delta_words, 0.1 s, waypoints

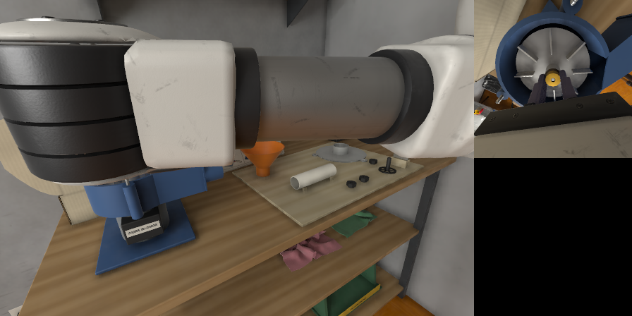R -267 186 461, 0 100 0, 98 0 -19, 26. Base. Camera 362, -3 36 93, 100 9 0

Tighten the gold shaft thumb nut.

R right 1 near 1 cw 26 close 26 B500500500
